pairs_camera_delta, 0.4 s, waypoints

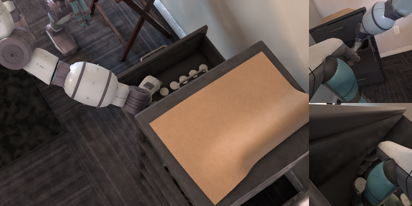R -33 -31 1901, -7 35 93, 58 -75 33, 50, tips 22 23 153, 30 93 155, 6 93 155. L -317 -340 1800, 3 71 71, -71 -48 51, 119, tips 22 14 152, 30 -130 154, 6 -130 154. Camera 2190, 3 -38 -93

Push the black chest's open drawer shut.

R: position x=+2 y=-39 z=-91 grip=-1 thumb thumb_x=+0 thumb_y=+0 thumb_z=+0 index index_x=+0 index_y=+0 index_z=+0 middle middle_x=+0 middle_y=+0 middle_z=+0
